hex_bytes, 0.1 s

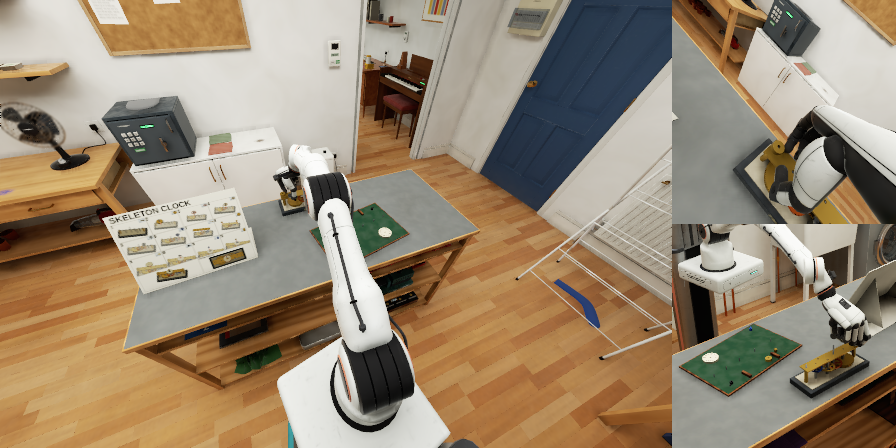R -234 695 878, 0 100 0, -63 0 78, 13, tips 24 42 154, 24 92 157, 9 62 105, -14 57 94, -31 55 84. Camera 783, 0 72 70, 100 0 0

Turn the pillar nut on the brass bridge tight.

81188F8098008007FFEA6800800800800800800800800800800800800800800800
